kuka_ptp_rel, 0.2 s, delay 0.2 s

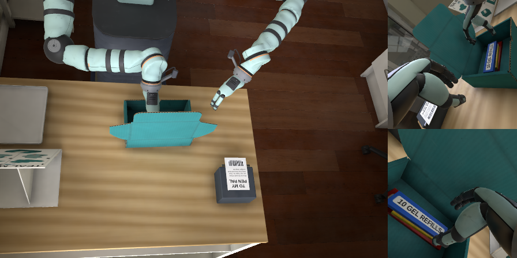R joints 72 18 -61 94 65 -115 117, 516 54 103, 1 1 -100, 100 -1 1, 67, tips 13 -1 104, 18 79 106, 3 79 106. L joints 31 88 -32 119 96 -33 4, 482 271 153, 19 -18 -97, -72 65 -26, 25, tips 12 -20 105, 18 -58 105, 3 -58 105. Torso joints 209. Base. Camera 1066 -64 1221, -40 21 -89, 7 98 19

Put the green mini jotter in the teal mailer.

R: PTP_REL {A1 -2.84, A2 6.54, A3 1.50, A4 6.07, A5 3.32, A6 -4.07, A7 5.60}
L: PTP_REL {A1 -0.07, A2 0.11, A3 0.08, A4 0.03, A5 0.15, A6 0.08, A7 -0.13}
